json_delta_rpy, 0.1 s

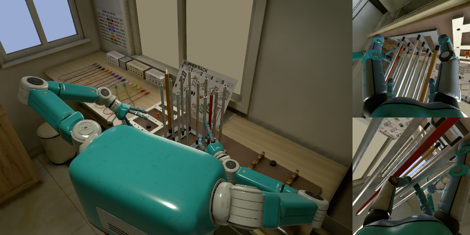R 427 -7 181, 62 78 -1, -78 62 0, 5, tips 0 -8 122, 97 0 108, 0 10 123, -96 0 109. L 377 321 191, 23 -72 -66, 9 69 -72, 126, tips 0 73 123, 73 0 123, 0 -73 123, -73 0 123. Base. Camera -363 -321 946, 69 40 -61, 48 -88 -3

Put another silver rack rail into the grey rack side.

{"right": {"position": {"x": -0.2, "y": -0.1, "z": -3.3}, "grip": 0.00}}
